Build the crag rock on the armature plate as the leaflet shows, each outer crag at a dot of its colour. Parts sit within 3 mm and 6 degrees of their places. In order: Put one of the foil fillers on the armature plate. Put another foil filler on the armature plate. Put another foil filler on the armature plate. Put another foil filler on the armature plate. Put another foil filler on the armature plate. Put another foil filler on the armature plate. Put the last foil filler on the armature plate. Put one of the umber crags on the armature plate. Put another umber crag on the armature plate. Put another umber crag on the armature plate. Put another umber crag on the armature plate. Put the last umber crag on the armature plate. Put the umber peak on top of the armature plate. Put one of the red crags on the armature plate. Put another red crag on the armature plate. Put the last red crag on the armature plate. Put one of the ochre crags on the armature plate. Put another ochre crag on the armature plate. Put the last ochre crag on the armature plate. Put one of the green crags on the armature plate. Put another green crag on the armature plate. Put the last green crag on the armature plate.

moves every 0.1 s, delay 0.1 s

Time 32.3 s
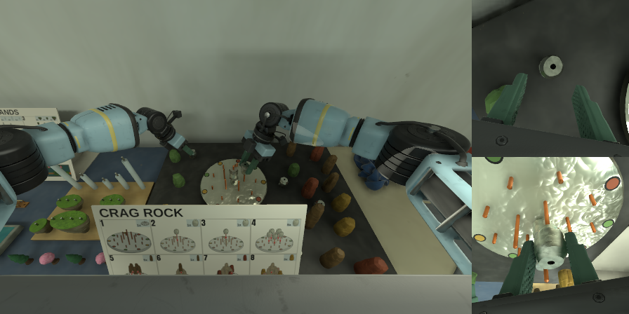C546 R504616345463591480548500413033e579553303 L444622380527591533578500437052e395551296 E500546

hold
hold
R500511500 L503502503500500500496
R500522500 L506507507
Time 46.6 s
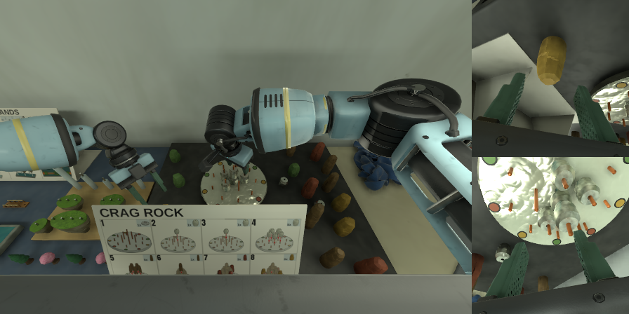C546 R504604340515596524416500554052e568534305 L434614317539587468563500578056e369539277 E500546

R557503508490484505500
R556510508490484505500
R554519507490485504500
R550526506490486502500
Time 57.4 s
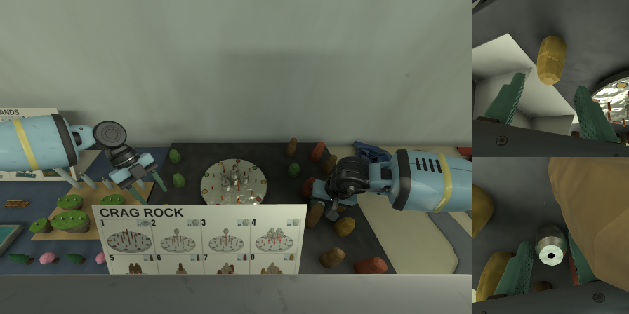C546 R569635319504599513404500529039e626549272 L434614317539587468563500578056e369539277 E500546

R500500500500500500496
R500500500500500500496
R500500500500500500496
hold
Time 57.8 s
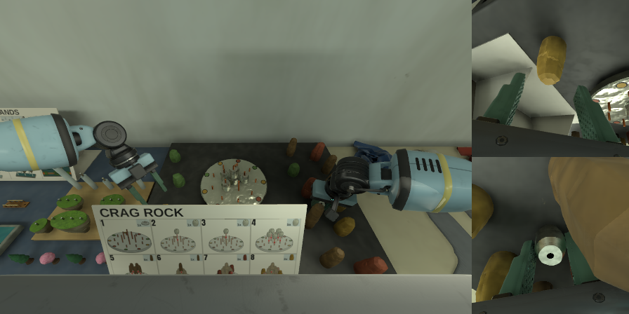C546 R569635319504599513404500529033e626549272 L434614317539587468563500578056e369539277 E500546

R500500500500500500496
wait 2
R498490500
R494480501500498500500
R476477504500493500500e489488514
R457479508500488500500
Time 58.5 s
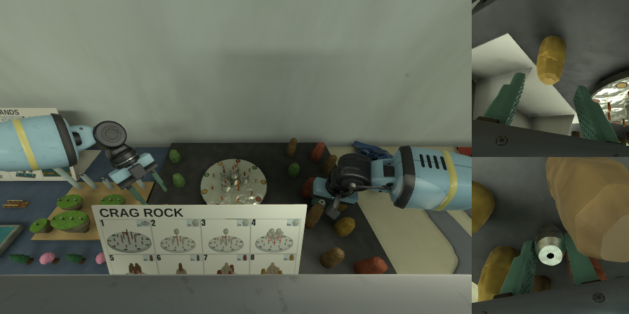C546 R567629319503599514404500527033e624546274 L434614317539587468563500578056e369539277 E500546

R445479511500484499500
R440481512500481499500
R438481511500478500500
R438481511500477501500e456490532
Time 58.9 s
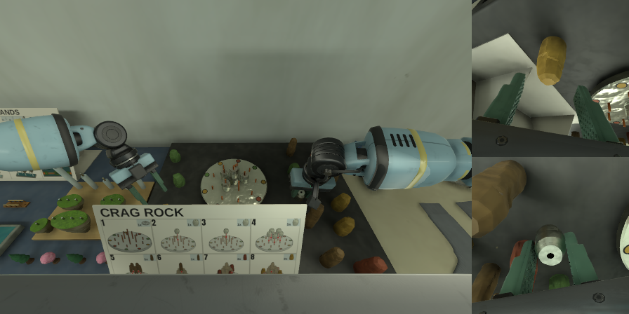C546 R547622323501599514400501505033e613544286 L434614317539587468563500578056e370539277 E500546

R439482512500478500500
R439484512500478500500
R442485511500481500500
R448488509500485501500
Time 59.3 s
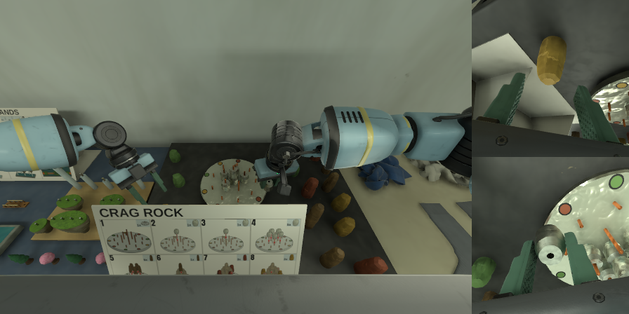C546 R517613329496599513405500468033e588540301 L434614316539587468563500578056e369539276 E500546

R460493507500489501500
R473497505501493500500
R486499502
hold
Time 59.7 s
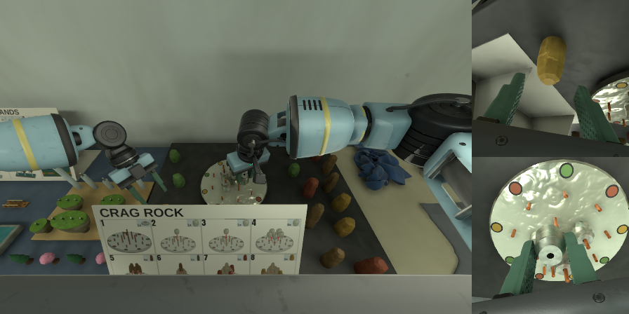C546 R501610332494599513411500455033e576540304 L434614316539587468563500578056e369539277 E500546

hold
hold
hold
R497502505
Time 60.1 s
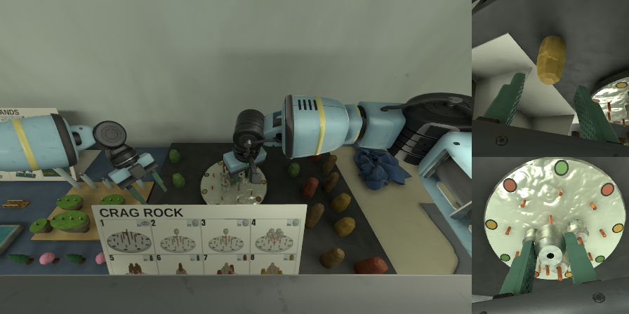C546 R501610332494599513411500455033e576540304 L434614316539587468563500578056e369539277 E500546

R495504509
R496505509
R497505505
R499505502
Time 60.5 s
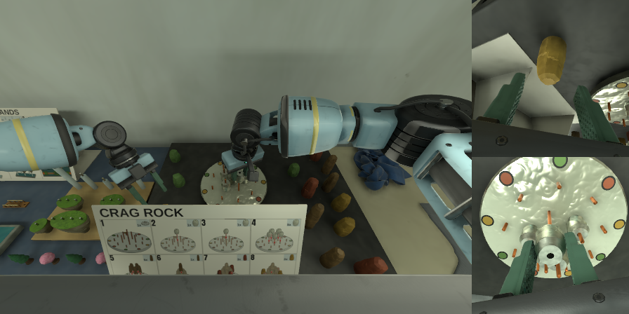C546 R499612335494599513411500455033e574541304 L434614316539587468563500578056e369539277 E500546

R500505501
R500507500
R500509500
hold
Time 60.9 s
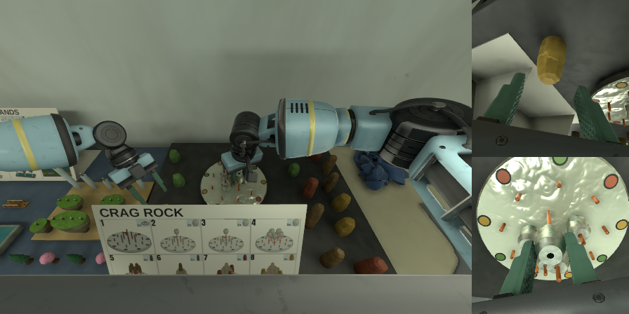C546 R499614335494599513411500455033e573542305 L434614317539587468563500578056e369539277 E500546

hold
R500500500
hold
R500502500
R500511500
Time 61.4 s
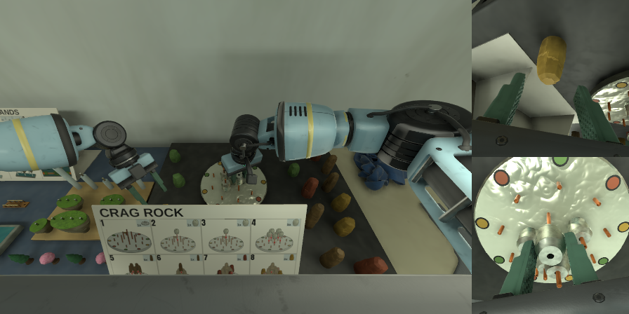C546 R499616335494599513411500455033e573543305 L434614317539587468563500578056e369539277 E500546

R500521500
R500525500
R500524501e496510500
R500518500
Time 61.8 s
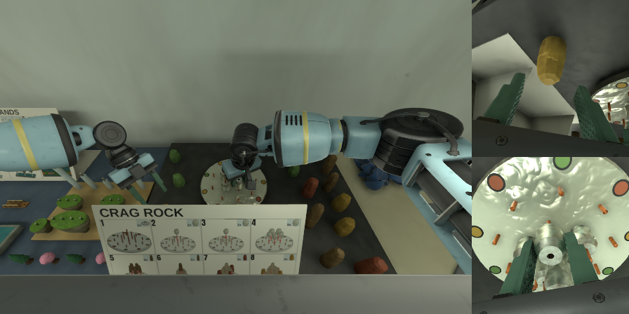C546 R499624335494599513411500455033e572548305 L434614316539587468563500578056e369539277 E500546

R500510500
R501506500
R500503500500500500510
R500501501500500500505
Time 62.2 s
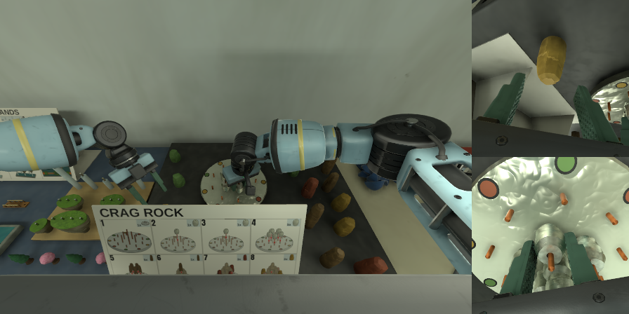C546 R499629335494599513411500455033e571550305 L434614317539587468563500578056e369539277 E500546

R500498500
R501486500
R503474501500501500512
R510470503499502500500
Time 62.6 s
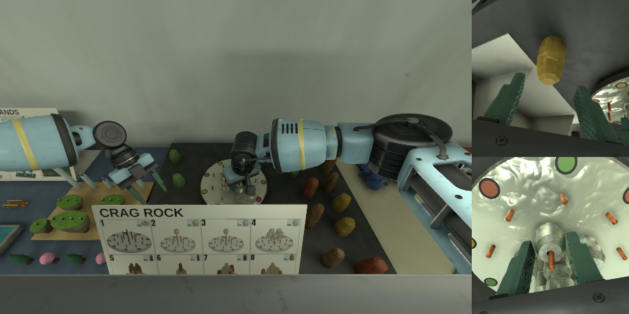C546 R499625335494599513411500455038e573547305 L434614316539587468563500578056e369539277 E500546

R520472505499504500500
R536476511499507499500
R548480515498509499500
R555485517497510499500
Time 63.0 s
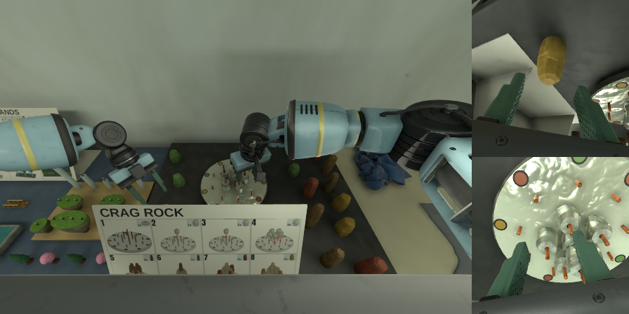C546 R511614339496599512407501462050e584541302 L434614317539587468563500578056e370539277 E500546

R557489517497511500500
R558492517497512499500e533494485
R558494517498512499500e529494486
R558496517498512499500e526498486
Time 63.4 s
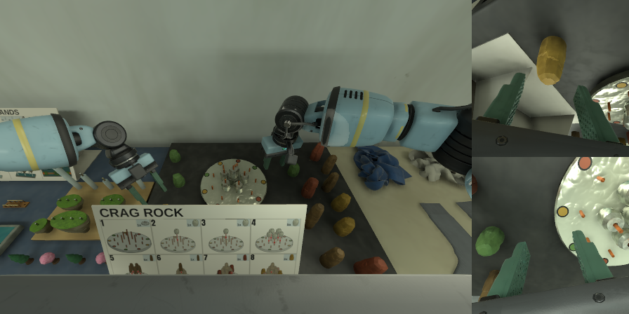C546 R536609346498600508402500478050e599538296 L434614317539587468563500578056e369539277 E500546

R558498517497512499500e522501487
R558498518497512500500e518501488
R558501517497512500500e515502490
R558502517498512499500
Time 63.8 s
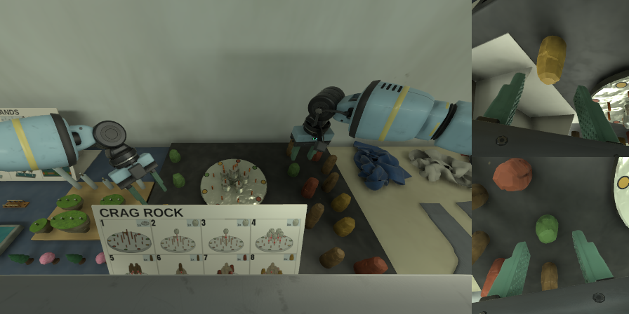C546 R558608353499600505400500494050e606539292 L434614317539587468563500578056e369539277 E500546

R556502517498511499500
R552503516498509500500
R546504514499507500500
R535505510499505500500
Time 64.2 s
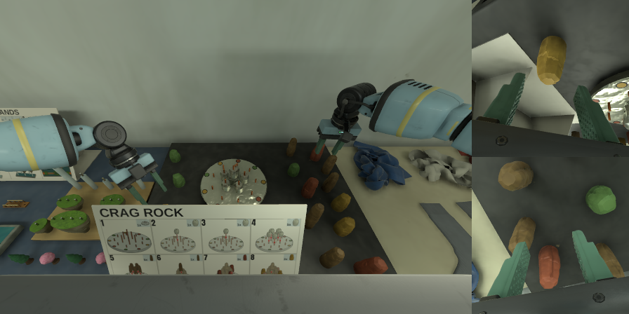C546 R582609360500600501401500510050e610541289 L434614317539587468563500578056e369539277 E500546

R524505507499503500500
R512503504
hold
hold
